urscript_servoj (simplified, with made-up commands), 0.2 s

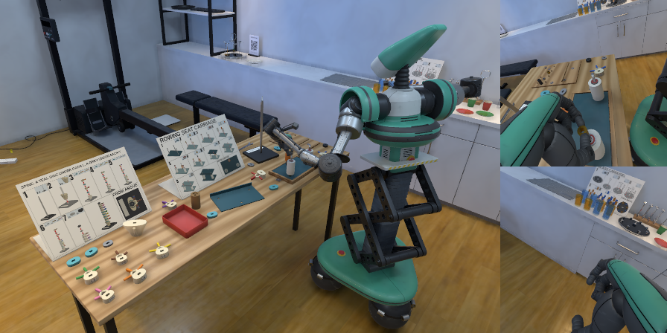R joints 116 78 -118 116 -134 63 -71, 546 -363 169, 27 22 -94, 64 -77 1, 34, tips 16 13 110, 15 80 110, 6 44 74, -10 40 66, -21 39 60. L joints -36 33 62 120 99 -98 -42, 223 422 139, -20 -28 -94, -82 58 0, 4, tips 18 -33 106, 18 -59 108, 6 -45 62, -10 -43 56, -22 -42 51. Torso joints 212. Base. Camera -1176 1095 940, 83 -27 -49, -31 -95 1
right: servoj([2.0182, 1.3661, -2.0598, 2.0176, -2.3390, 1.0946, -1.2438])
right: rq_move(165)
right: set_thumb([0.016, 0.013, 0.110])
right: set_index([0.015, 0.080, 0.110])
right: set_middle([0.006, 0.044, 0.074])
right: set_ring([-0.010, 0.040, 0.066])
right: set_little([-0.021, 0.039, 0.060])
left: servoj([-0.6264, 0.5699, 1.0839, 2.0924, 1.7328, -1.7180, -0.7340])
left: rq_move(245)
left: set_thumb([0.018, -0.033, 0.106])
left: set_index([0.018, -0.059, 0.108])
left: set_middle([0.006, -0.045, 0.062])
left: set_ring([-0.010, -0.043, 0.056])
left: set_little([-0.022, -0.042, 0.051])
set_torso([0.212])
set_base([0.000, 0.000, 0.0000])

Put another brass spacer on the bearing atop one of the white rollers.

right: set_middle([0.006, 0.044, 0.075])
right: set_ring([-0.010, 0.040, 0.065])
right: set_little([-0.021, 0.039, 0.059])
left: servoj([-0.6293, 0.5571, 1.0667, 2.0940, 1.7207, -1.7076, -0.7454])
left: rq_move(255)
left: set_thumb([0.018, -0.038, 0.103])
left: set_index([0.019, -0.053, 0.105])
left: set_little([-0.021, -0.042, 0.050])
set_base([0.000, 0.000, -0.0003])
